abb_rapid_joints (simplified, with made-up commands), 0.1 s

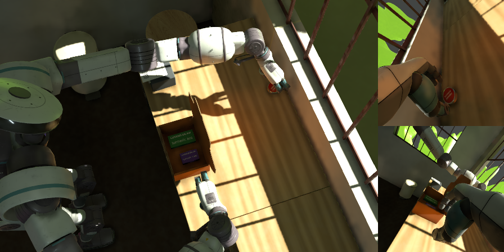R joints 82 72 -67 109 -50 55 108, 590 -247 932, 2 33 -94, 5 94 34, 62, tips 21 17 153, 30 99 154, 6 100 155. L joints 92 15 -44 38 68 -61 -62, 1025 157 846, 21 12 -97, -44 90 2, 66, tips 21 -15 153, 30 -101 155, 6 -102 155. Torso joints 443. Base. Camera 461 -679 2644, 8 38 -92, 96 -28 -3
T_ROB_R: MoveAbsJ [82.2,72.3,-66.7,109.3,-49.8,54.9,108.3], v10, fine, tool0;
T_ROB_R: g_MoveTo 61.7;
T_ROB_R: Set_thumb [21.5,17.1,153.2];
T_ROB_R: Set_index [29.6,98.7,154.3];
T_ROB_R: Set_middle [6.0,99.7,154.5];
T_ROB_L: MoveAbsJ [92.3,15.0,-44.1,38.0,68.5,-61.1,-62.5], v10, fine, tool0;
T_ROB_L: g_MoveTo 66.5;
T_ROB_L: Set_thumb [21.1,-14.7,153.2];
T_ROB_L: Set_index [29.9,-101.4,154.9];
T_ROB_L: Set_middle [5.6,-101.8,154.6];
Set_torso [443.4];
Set_base [0.0,0.0,0.0];

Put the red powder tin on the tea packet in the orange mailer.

T_ROB_R: Set_thumb [21.5,16.9,153.2];
T_ROB_R: Set_index [29.7,98.7,154.3];
T_ROB_R: Set_middle [6.0,99.6,154.5];
T_ROB_L: MoveAbsJ [92.4,14.3,-44.1,36.4,68.0,-60.2,-61.7], v80, fine, tool0;
T_ROB_L: Set_thumb [21.0,-14.3,153.4];
T_ROB_L: Set_index [29.9,-101.5,154.9];
T_ROB_L: Set_middle [5.6,-100.8,154.6];
Set_base [-0.1,0.0,0.0];
